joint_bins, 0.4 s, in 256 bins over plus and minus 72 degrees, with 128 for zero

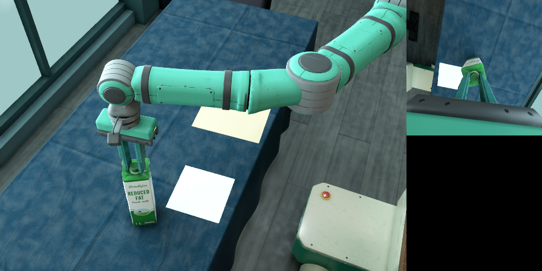R joints -76 93 92 59 -93 -90 100, 558 566 991, 0 0 -100, 99 14 0, 26. Camera 143 1098 1839, 26 -61 -75, -92 -40 0

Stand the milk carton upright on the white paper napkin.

128 127 127 128 129 127 174 32
